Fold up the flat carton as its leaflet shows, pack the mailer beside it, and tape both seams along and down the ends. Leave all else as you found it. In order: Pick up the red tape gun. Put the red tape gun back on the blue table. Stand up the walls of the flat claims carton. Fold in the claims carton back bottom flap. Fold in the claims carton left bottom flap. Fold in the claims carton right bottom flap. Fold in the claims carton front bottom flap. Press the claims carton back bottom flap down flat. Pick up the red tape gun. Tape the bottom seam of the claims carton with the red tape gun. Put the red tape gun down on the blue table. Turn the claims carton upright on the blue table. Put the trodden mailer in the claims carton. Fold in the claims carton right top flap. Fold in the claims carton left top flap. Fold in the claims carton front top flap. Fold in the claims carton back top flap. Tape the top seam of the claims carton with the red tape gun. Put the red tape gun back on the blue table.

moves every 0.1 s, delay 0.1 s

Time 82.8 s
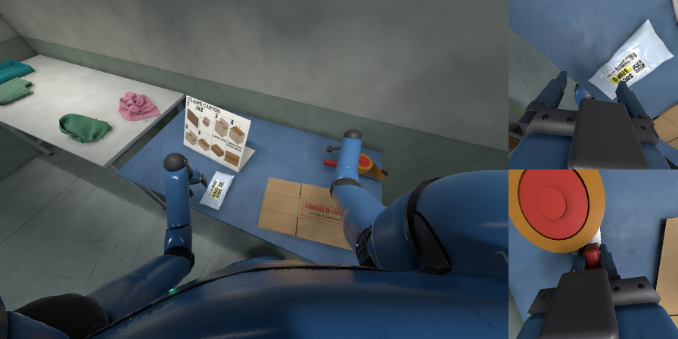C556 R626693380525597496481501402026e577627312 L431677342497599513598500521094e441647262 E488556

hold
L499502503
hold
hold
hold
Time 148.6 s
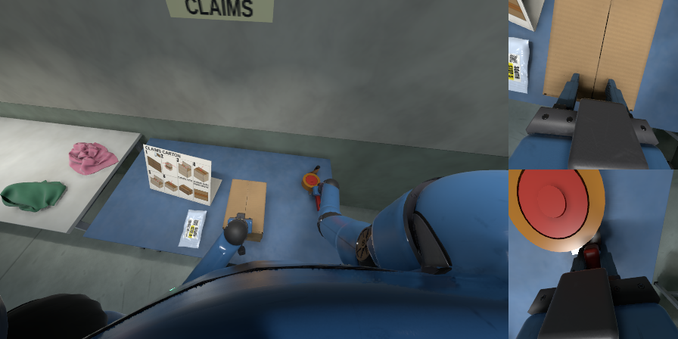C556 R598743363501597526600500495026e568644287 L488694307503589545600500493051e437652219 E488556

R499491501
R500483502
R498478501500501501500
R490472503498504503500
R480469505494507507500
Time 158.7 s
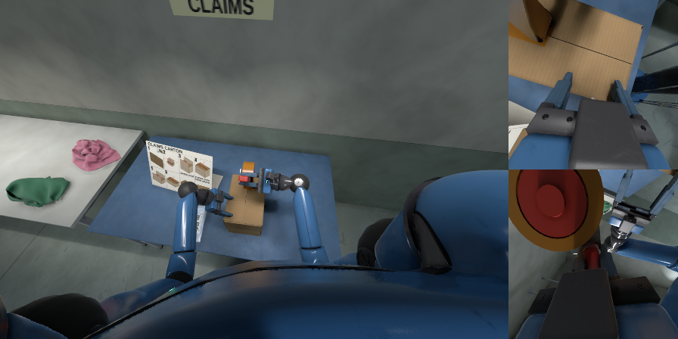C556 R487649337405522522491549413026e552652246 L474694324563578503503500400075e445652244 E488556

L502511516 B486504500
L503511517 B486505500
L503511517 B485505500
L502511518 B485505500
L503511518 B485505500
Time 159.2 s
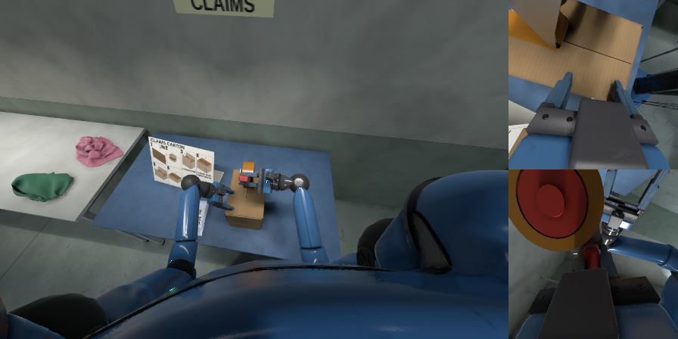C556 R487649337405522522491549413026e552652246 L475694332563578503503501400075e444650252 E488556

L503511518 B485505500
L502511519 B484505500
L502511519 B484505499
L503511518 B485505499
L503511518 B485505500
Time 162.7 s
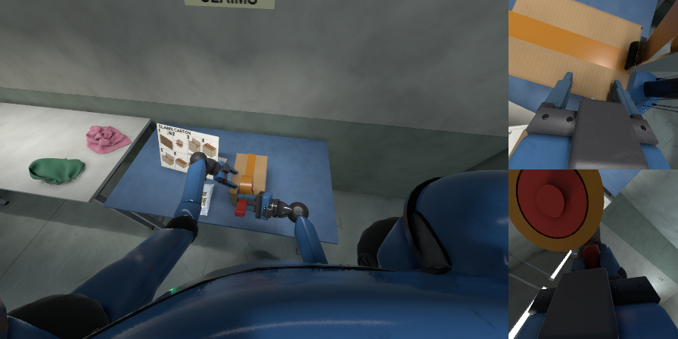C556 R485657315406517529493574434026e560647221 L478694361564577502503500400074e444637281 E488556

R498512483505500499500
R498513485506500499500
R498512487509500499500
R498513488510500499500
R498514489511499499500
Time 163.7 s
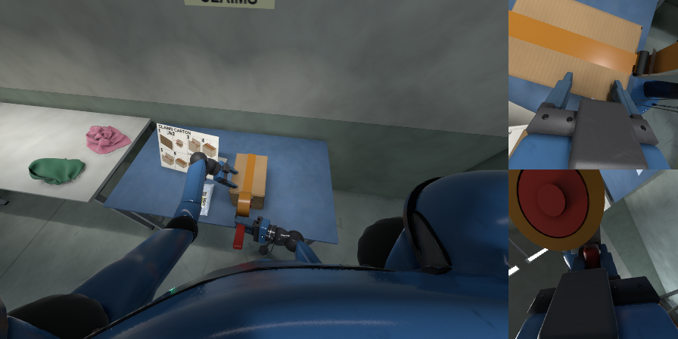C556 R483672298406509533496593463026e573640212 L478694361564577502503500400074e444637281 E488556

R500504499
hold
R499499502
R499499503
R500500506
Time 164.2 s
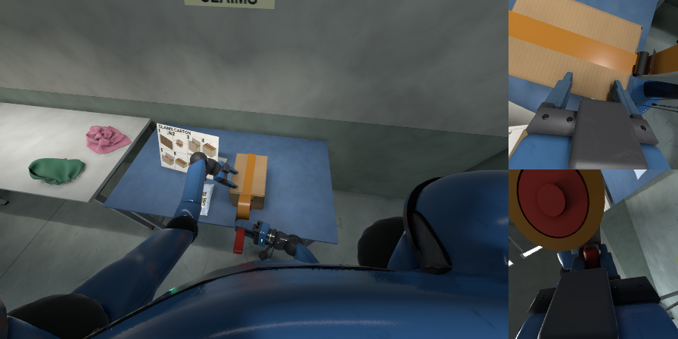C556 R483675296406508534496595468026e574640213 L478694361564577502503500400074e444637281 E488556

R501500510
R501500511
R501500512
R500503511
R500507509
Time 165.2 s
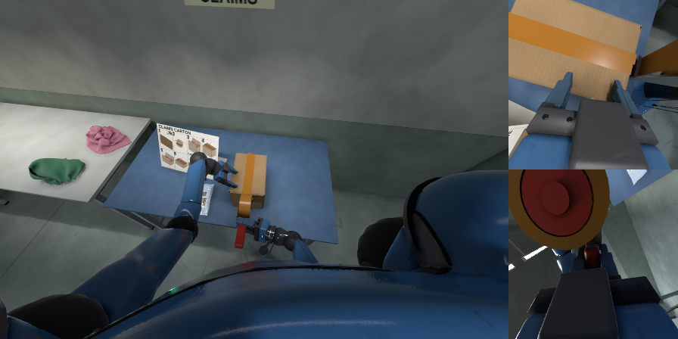C556 R483681301406508533496594465028e568643216 L478694361564577503504501400074e444637281 E488556

hold
hold
R501489516494500500500
R502479527485500501500
R502476531482501502500
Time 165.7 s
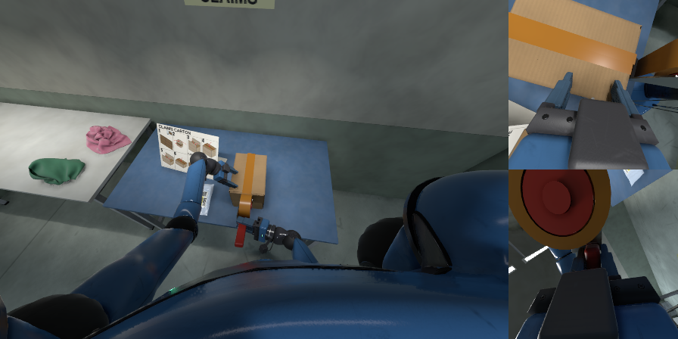C556 R483681303406510532496592460028e566644216 L478694361564577503504500400074e444637281 E488556

R502476530482501502500
R503476529482500502500
R503478527483501502500
R502486518490501501500
R500494508
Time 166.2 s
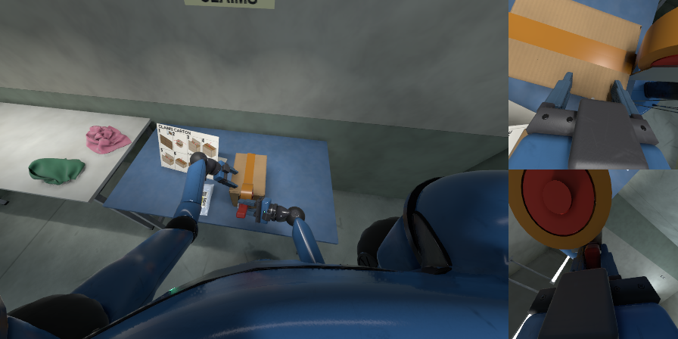C556 R485669317405519526493568427028e558648224 L478694361564577503504500400074e444637281 E488556

hold
hold
R499495490
R497490479 L501508498
R497484481 L501498498
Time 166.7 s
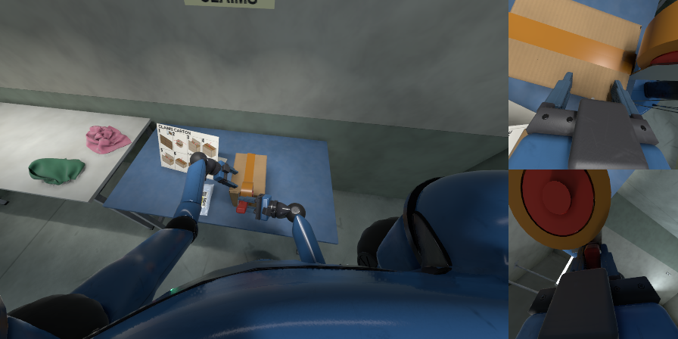C556 R485666316405519526493566425027e558648223 L478694361564577503504500400074e444637280 E488556

R501479488501500499500 L501487498
R513485494500499492500 L501486500
R527498496498499485500
R537517500496500479500
R542534505493500475500 L500500500
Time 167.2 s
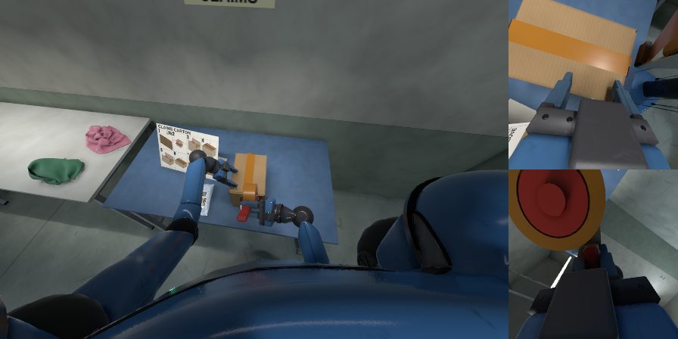C556 R491660309409531526501565424026e558645215 L478690360563578503503500400075e444638278 E488556

R543544509493498475500
R542548510494497476500
R540549510496495476500
R539550510498493475500
R539550510500491475500
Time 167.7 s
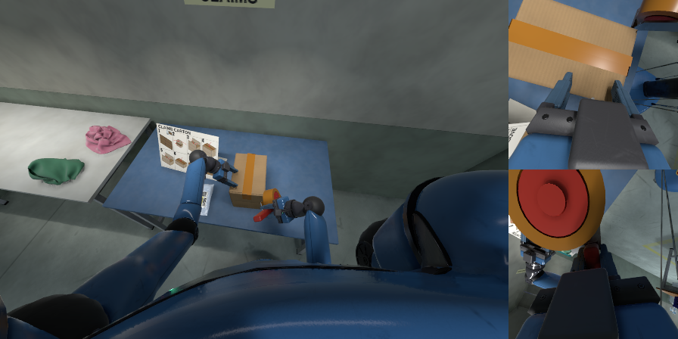C556 R513683313431571516530548418026e551648223 L478690360563578503503501400075e444638278 E488556

R539549510502490475500
R540548511505490474500
R540548511506489474500
R540546512507488474500
R540545512509489474500
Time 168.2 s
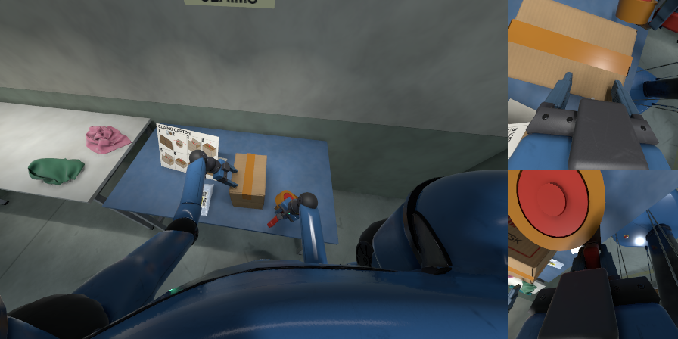C556 R535711319469594511563529428026e551651233 L478690360563578503503501400075e444638278 E488556

R542543512510489475500
R542540512509490476500
R538532509507493481500
R530522506505495487500
R517511503503498492500
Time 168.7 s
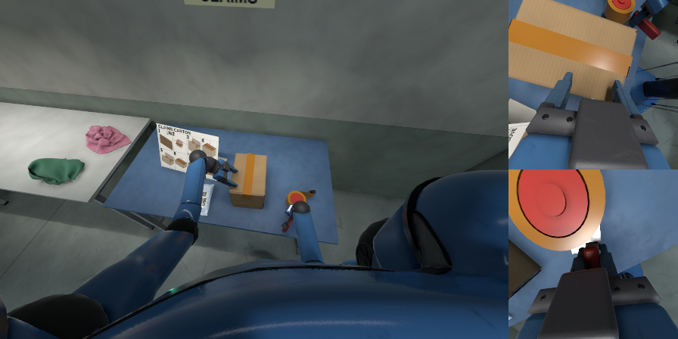C556 R557734326508597522583506444026e551651237 L478690360563578503503501400075e444638278 E488556

hold
R500499500
R500499500501499500500
hold
hold
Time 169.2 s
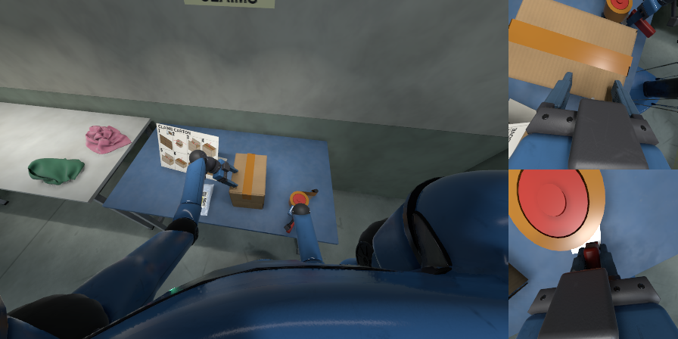C556 R561737326513596524584502446026e551652238 L478690360563578503503501400075e444638278 E488556

hold
hold
R500498499
R500497498
hold
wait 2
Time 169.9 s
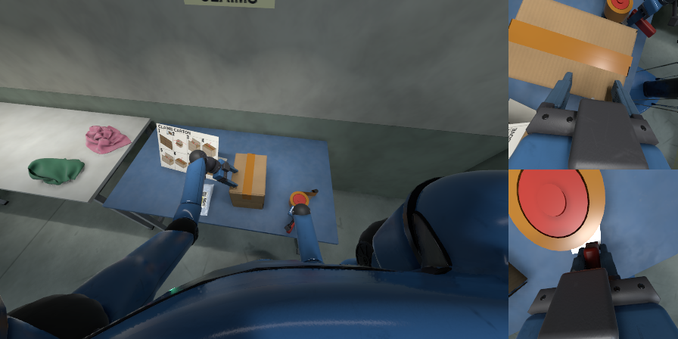C556 R561737326513596524584502446026e551651237 L478690360563578503503501400075e444638278 E488556

B501500500
B506498500
B512496500
B518494500
B523492500
B528491500
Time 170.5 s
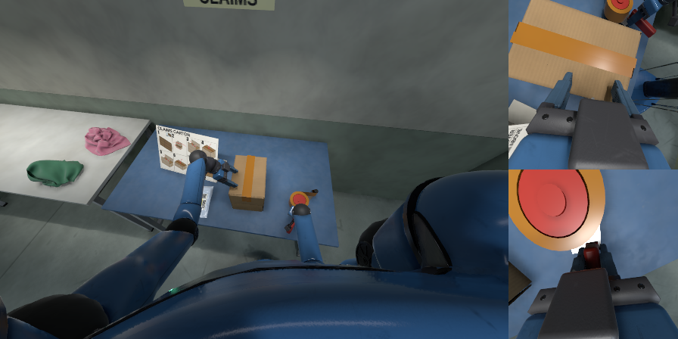C556 R561737327513596524584502446026e551652239 L478689360563578503503501400075e444638280 E488556

B531490500
B533489500
R500498500 B534488501
B534489501
B533489500
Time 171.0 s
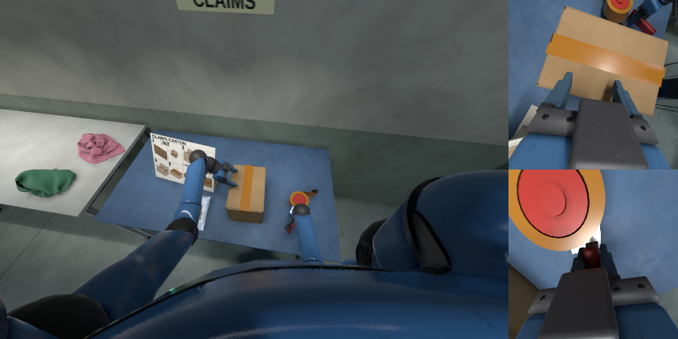C556 R561737326513596524584502446026e551651237 L478690360563578503503501400075e444638278 E488556

B531490500
B527491500
B523492500
B518494500
B512496500
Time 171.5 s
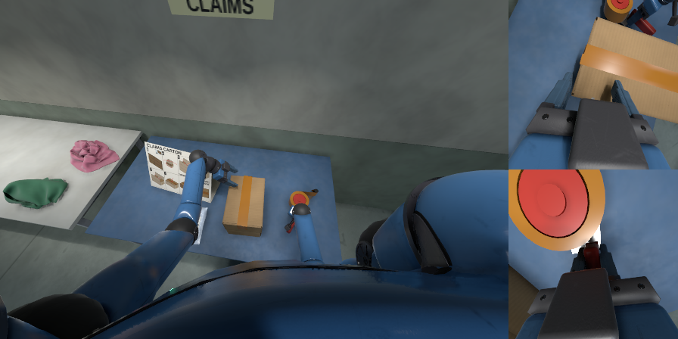C557 R561737326513596523584502446026e551651236 L478690359563578502503500400075e444638277 E488556

B506498500
hold
hold
hold
hold
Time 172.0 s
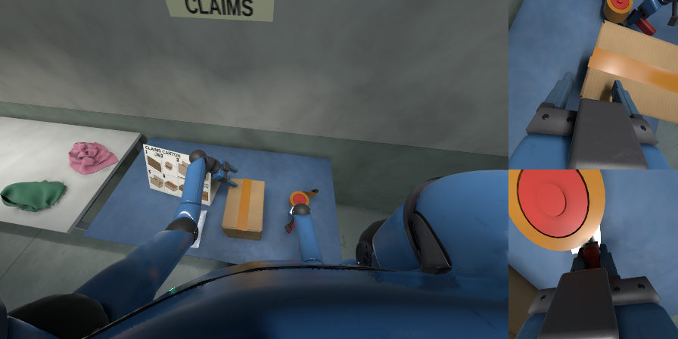C556 R561737326513596524584502446026e551651237 L478690360563578503503501400075e444638278 E488556

hold
L498499499
L488494488503502498500
R501497501 L477490476506505496503
R501495500503500499500 L468489467509509493500
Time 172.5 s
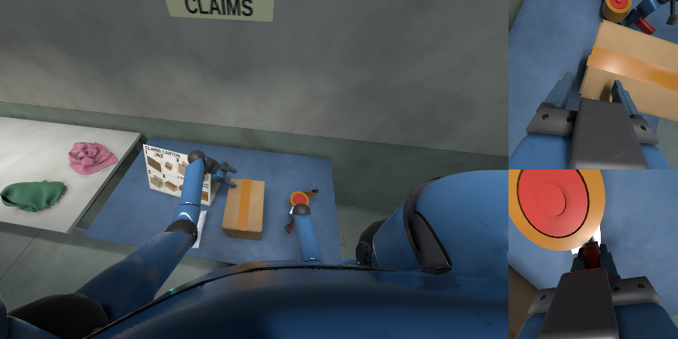C556 R561737326513596523584502446026e551651237 L476689357564577503502502400075e443640275 E488556

R501494500 L462491462512513489506
R500493499503500499500 L460496460515515487500
R500493499503500499500 L460501461518515486510
R500494498 L460505463519512486500
R500495497 L459507463521508488500
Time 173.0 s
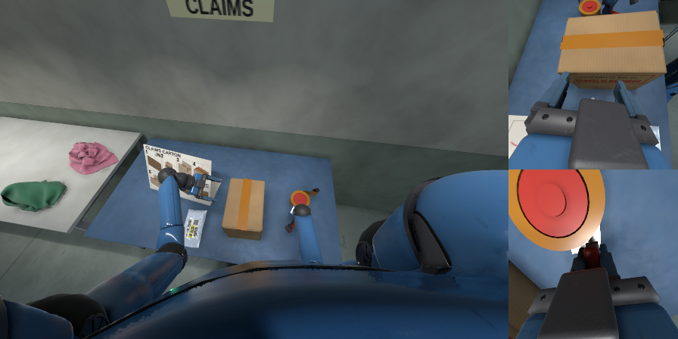C556 R562735326514595527584503446026e551651236 L456686338579562505483529406085e436647260 E488556

R500498495500500500500 L459507464523503492500
R499500495499500500500 L460506465522499495500
R499504496499500500500 L466501470518498496500
R500508498499500500500 L474497477514499498500
R500513500 L486497488507500499500
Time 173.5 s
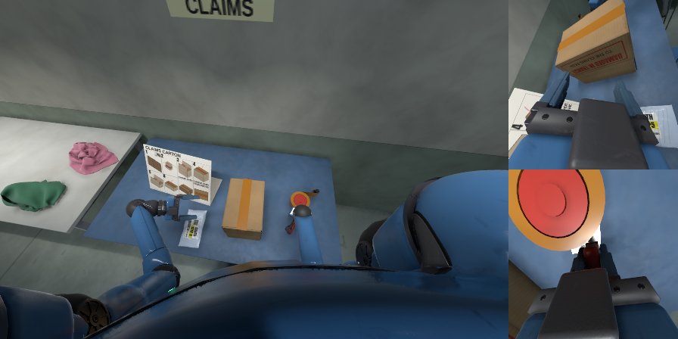C556 R562735324514596525584502446026e551651235 L434688319587544522485566426085e433650245 E488556

R500515501501500500500 L496499497
R500513500 L500500500500500500500
R500508500
R500503500
hold
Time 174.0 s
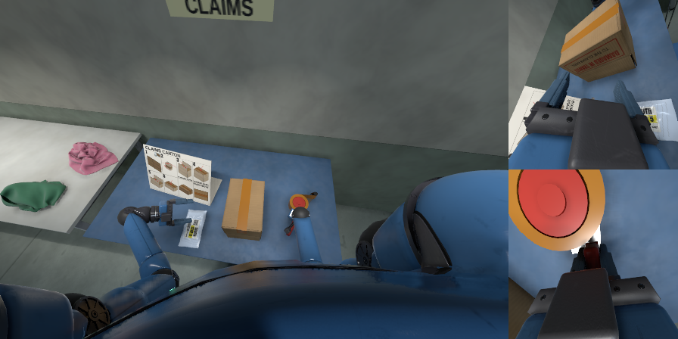C556 R562743324513596523584502446026e551652237 L430688316587542525486570430085e433651243 E488556

hold
hold
R500500500500500500530
hold
hold
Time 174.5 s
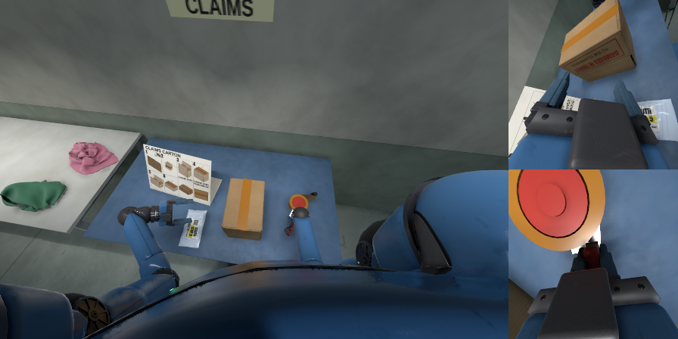C556 R562743324513596523584501446026e551652238 L430688316587542525486570430085e433651243 E488556

hold
hold
hold
hold
hold
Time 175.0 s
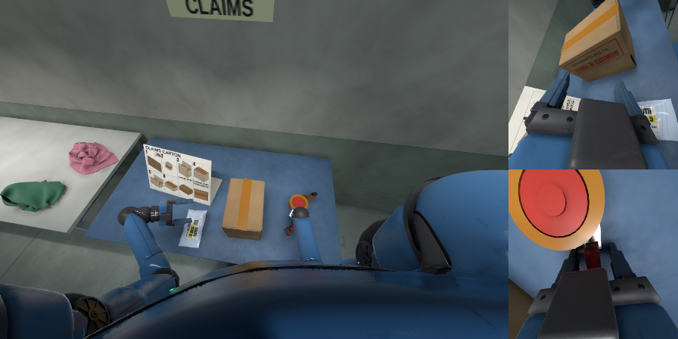C556 R562743324513596524584502446056e551652238 L430688316587542525486571430085e433651243 E488556

R500498499
R498487496
R497475494
R495463491
R494458489
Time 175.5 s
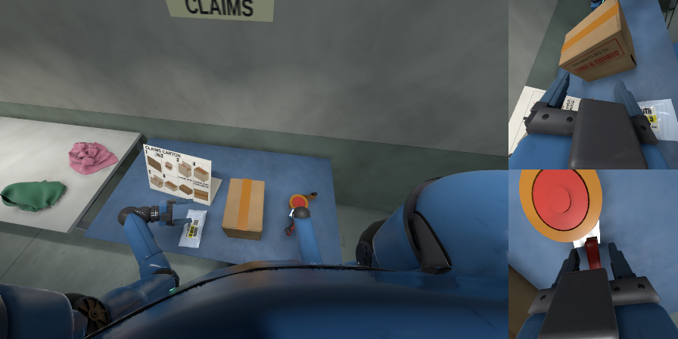C556 R561735322513596524584502446056e551651234 L430688316587542525486570430085e433651243 E488556

R496472493
hold
hold
hold
hold
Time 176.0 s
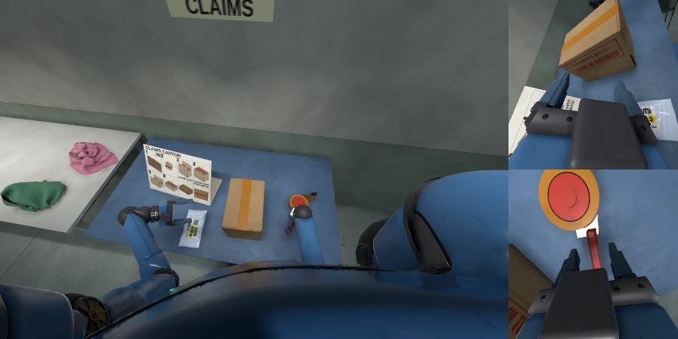C556 R559726320513596524584502446056e552649228 L430688316587542525486571430085e433651243 E488556

hold
R500501499 L500502500
R500508499e500509500 L500508500e500509500
R500517500e500518500 L500516500e500518500
R500522501e500522500 L500522500e500522500
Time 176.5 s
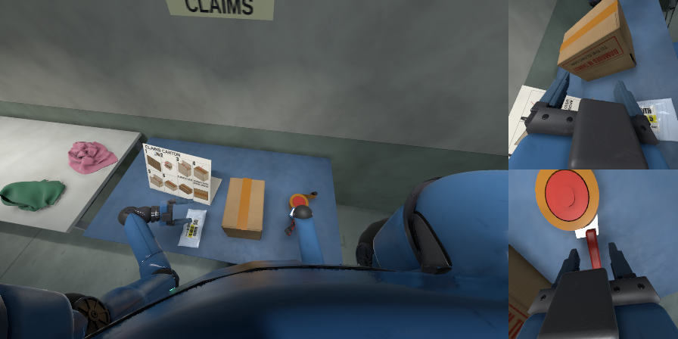C556 R559726320513596524584502446056e552648229 L430688316587542525486571430085e433649244 E488556

R500522501e500521501 L500522500e500521500
R500518500e500520500 L500519500e500520500
R500511500e500515499 L500512500e500515500
hold
hold
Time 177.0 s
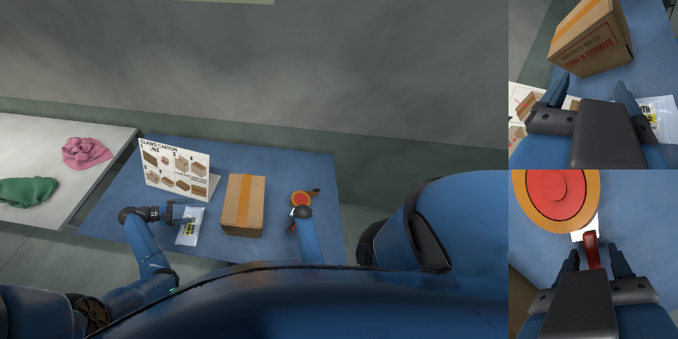C556 R559725320513596524584502446056e552649228 L430688316587542525486570430085e433650243 E488556

hold
hold
hold
R501483503499498501500 L502500501499500500500
R501464507498495502500 L504501502498500500500
R499451511499492504500 L506502504497500499500
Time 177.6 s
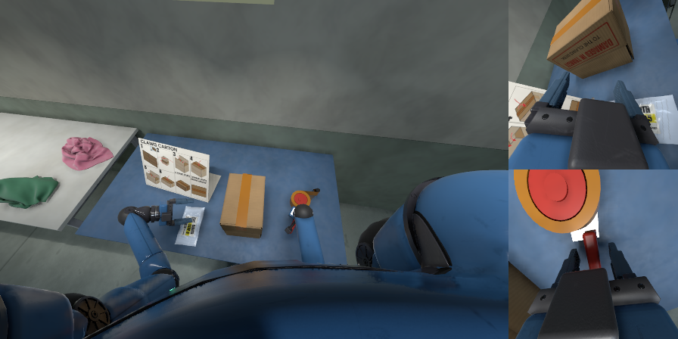C556 R559723321512596523585502447056e552650228 L431688316587542525486570430085e433651244 E488556

R497445512499488506506 L508502506495500498500
R494443513501481508500 L511503507493500498500
R490445513504476510512 L513504509491500498500
R485455510508471512500 L513504510490500498500
R481467507511468513505 L514503510489500497500
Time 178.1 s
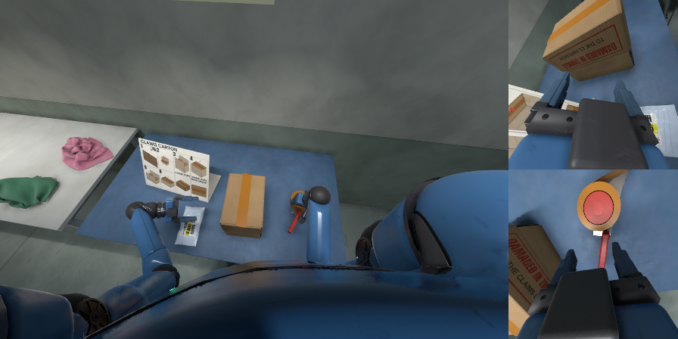C556 R557693327493596526596514474068e549651234 L436689320588542520488562422085e433650247 E488556

R480478504512467512500 L514503510489501497500
R479487502514467511505 L513503509489501497500
R478496500515467511500 L512503509489500497500
R477502497515467511505 L513503509489500497500
R476507496516468511500 L513503510489500498500
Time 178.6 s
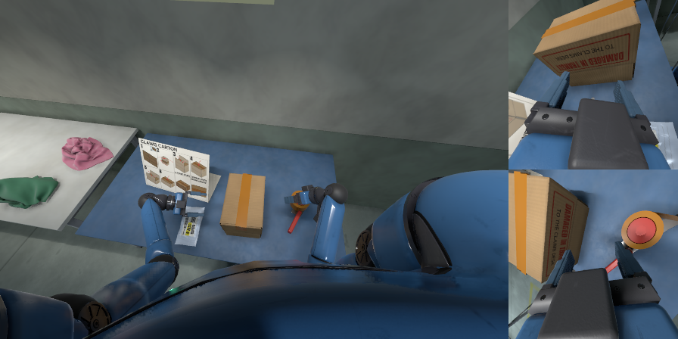C556 R545682329453583531585533541078e546651237 L443691325591540510490544411085e431648254 E488556

R476512495517469512500 L513503509488500498500
R475516493518470513500 L514503509487500498500
R474520492519471514500 L515504509486500498500
R474523494520473516500 L516505508486500498500
R475522496521477517500 L516505507486500498500
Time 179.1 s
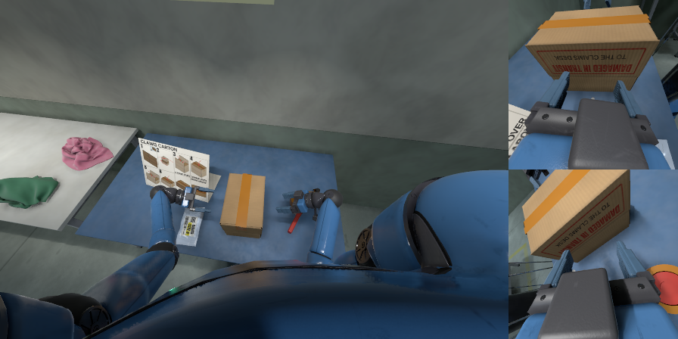C556 R531690326421559517537525589083e548652242 L451693331593537500492522403085e430645263 E488556

R481513501521484515500 L515505504487500498500
R488505504518490511500 L512504501489500499500
R495501503510496506500 L507502499494501499500
R499499501503499502500
L500500499500500500500
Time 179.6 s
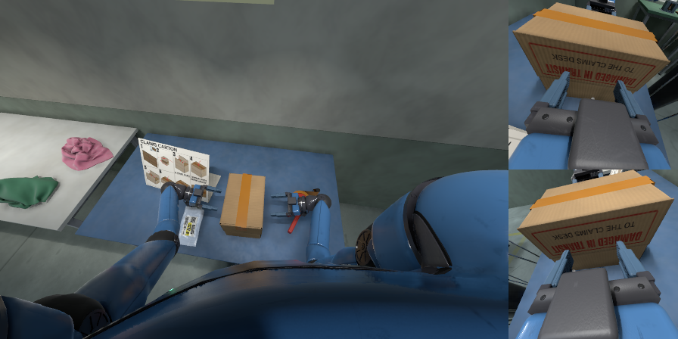C556 R522696326406533508508498600083e551653250 L458696332594533492491501400085e430641270 E488556

hold
R498500499 L501500499
R489501499499501499500 L509500496500499501500
R479502498498501499500 L518501493
R479501499 L520501494
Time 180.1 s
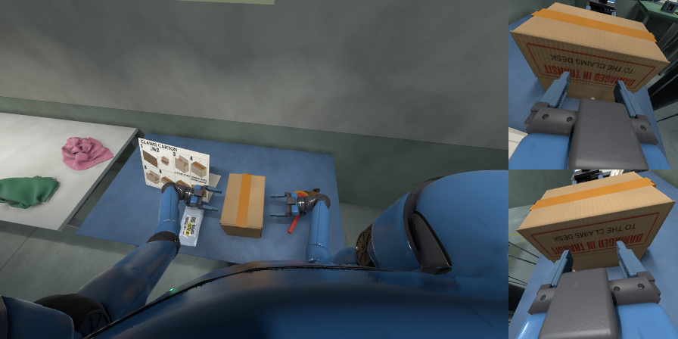C556 R520696326406534508508499600083e551653249 L460696331594534492492500400085e431643268 E488556

R485498500499500500500 L515499497499500500500
R492492501498500501500 L508492500498500499500
R494486503495500504500 L506486501495499497500
R493483508490497509500 L506483500489495492500
R492481513484494514500 L506482500483490487500
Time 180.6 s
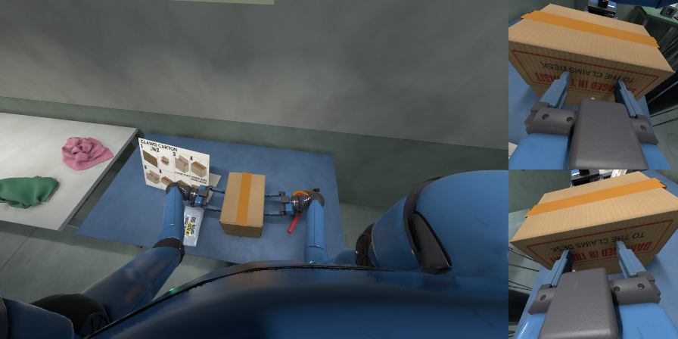C556 R514693326406532506508504600083e551653248 L465693330594532492492496400085e434645265 E488556

R490479519475493519500 L507480500476484480500
R489478523469494522500 L507479501471479475500
R490481522466499519500 L505483503469478476500
R492487517465504514500 L502488505469482478500
R493494512466507507500 L501493508469487483500
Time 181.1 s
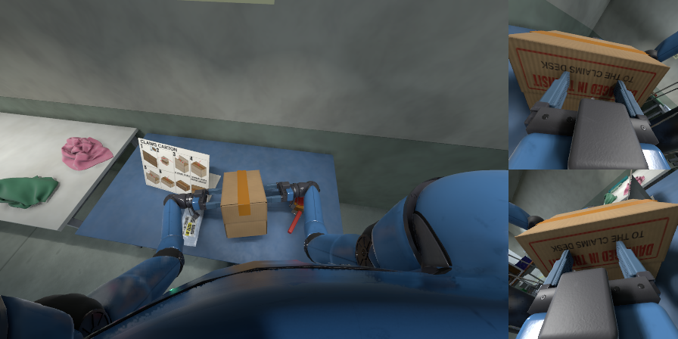C556 R512682336401497489489549586083e556650271 L465682331599497515511451414085e435648256 E488556

R493500509466507501500 L502500509469492488500
R493506507467507499500 L503506508468494491500
R494511506467507498500 L503510508468495492500
R494512505467507497500 L504511507468494492500
R494511503467507496500 L504510505468494493500
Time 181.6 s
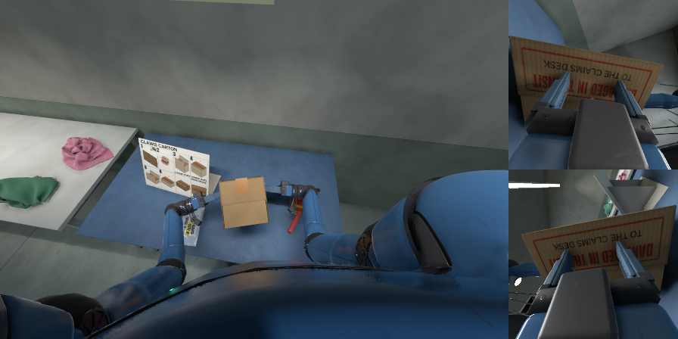C556 R511683343401490506493591540083e555651270 L463683335593491536507409460085e437650251 E488556

R495511500467506495500 L504510502467495494500
R495512498467505494500 L505511500467496495500
R495513497468505494500 L505512499468496495500
R495515496468504494500 L506513498468497496500
R496515493467504494500 L506513498467499496500
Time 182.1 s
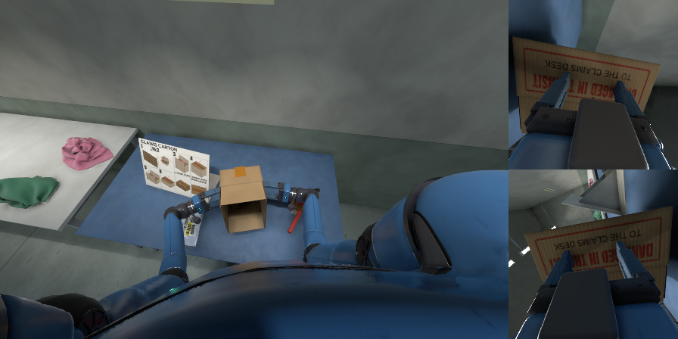C556 R511689343402506518503598479083e554652262 L463689336589507545497402521085e440651244 E488556

R497514490467505494500 L506513497467501496500
R497514487467507494500 L506513497467502498500
R497516484467508493500 L506515496467503499500
R498520482467510492500 L507519495467502502500
R498524481468511490500 L507523494467501506500
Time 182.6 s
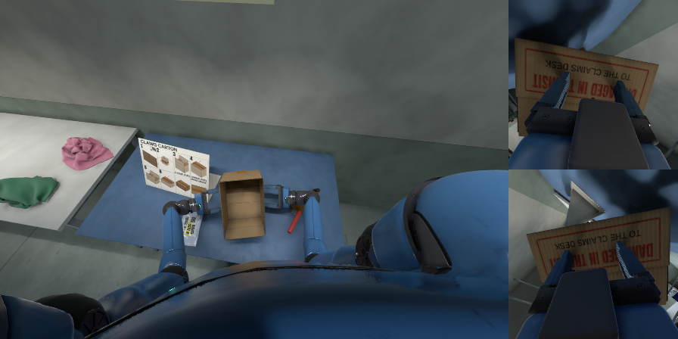C556 R512697338406529519505566425083e552653254 L463697334590529532495434575085e439651247 E488556

R499528480467511489500 L507528493467501509500
R499531480468509489500 L507531493468502510500
R498531484472506491500 L507530493473502509500
R498528488479503493500 L507527494479501508500
R497521492487501496500 L507521496487500505500
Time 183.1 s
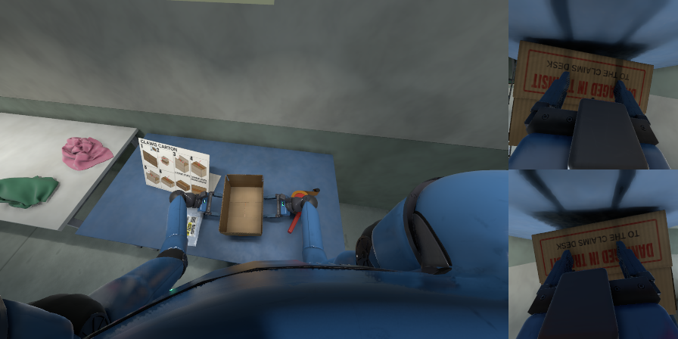C556 R514712329417555511495513401083e551653248 L464712331583555503504487599085e437647259 E488556

R497514495493499499500 L505514497494499502500
R502507496 L499507498
R508504496 L492504499499499500500
R517501499 L482501501
R521500500 L478500502
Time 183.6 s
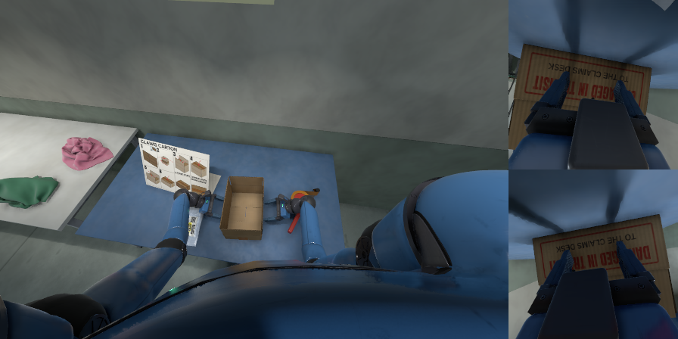C556 R516719326419559504495500400083e552653251 L463719330581559496505500600085e435645265 E488556

R514500500 L486500502
hold
hold
L500499499
R502499500501499499500 L499499499501501500500
